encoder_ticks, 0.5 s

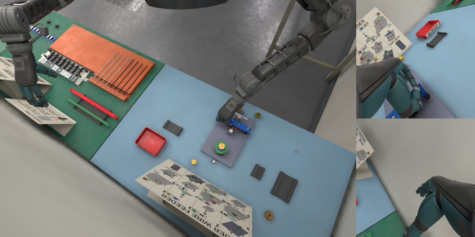R joints -30 59 47 129 66 -80 14, 405 -467 411, 0 0 -100, 100 0 0, 96, tips 15 -12 123, 21 106 124, 4 106 125, -13 107 122. L joints 12 58 -65 114 19 -31 25, 345 170 58, 2 0 -100, -71 70 -1, 3, tips 18 -33 107, 19 -58 108, 7 -45 65, -10 -42 58. Torso joints 526. Base. Camera 751 64 974, -40 -12 -91, -6 99 -10
1702,2720,2583,3510,2802,1143,2208,96,15,-12,123,21,106,124,4,106,125,-13,107,122,2188,2711,1314,3345,2265,1693,2336,3,18,-33,107,19,-58,108,7,-45,65,-10,-42,58,526,0,0,2048

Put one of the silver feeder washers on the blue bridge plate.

1702,2720,2584,3510,2802,1142,2208,96,15,-12,123,21,106,124,4,106,125,-13,107,122,2186,2704,1313,3334,2261,1699,2335,0,18,-36,105,20,-53,105,7,-45,65,-10,-42,59,526,0,0,2048
